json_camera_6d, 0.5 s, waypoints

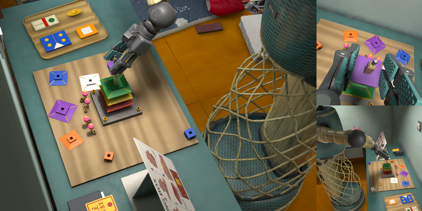R -145 -144 1537, -68 60 43, -39 -78 49, 42. Camera 1478, 7 -55 -83
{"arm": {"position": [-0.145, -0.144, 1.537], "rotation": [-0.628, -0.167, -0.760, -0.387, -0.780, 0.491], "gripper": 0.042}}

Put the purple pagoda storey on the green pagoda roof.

{"arm": {"position": [-0.150, -0.100, 1.606], "rotation": [-0.627, -0.169, -0.760, -0.388, -0.779, 0.493], "gripper": 0.039}}
